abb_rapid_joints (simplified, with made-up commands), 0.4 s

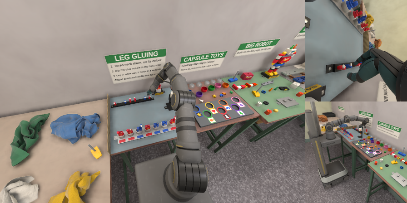R joints 19 62 13 42 31 92 -152, 594 2 875, 37 29 -88, -63 78 0, 17, tips 13 19 104, 13 60 105, 6 36 62. Torso joints 472. Base. Head -15 48. Camera 16 138 1442, 64 -17 -74, -26 -97 0
MoveAbsJ [18.6,62.5,13.5,41.5,30.6,92.0,-152.3], v10, fine, tool0;
g_MoveTo 16.7;
Set_thumb [13.0,18.8,104.0];
Set_index [12.7,59.8,105.3];
Set_middle [5.5,36.4,61.9];
Set_torso [471.6];
Set_base [0.0,0.0,0.0];
Set_head [-15.1,48.1];

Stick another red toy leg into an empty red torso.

MoveAbsJ [18.2,64.3,13.4,40.5,30.1,91.9,-153.5], v20, fine, tool0;
g_MoveTo 4.9;
Set_thumb [13.0,29.9,102.0];
Set_index [13.7,48.3,102.3];
Set_middle [5.5,36.4,60.9];
Set_base [0.1,-0.1,0.0];
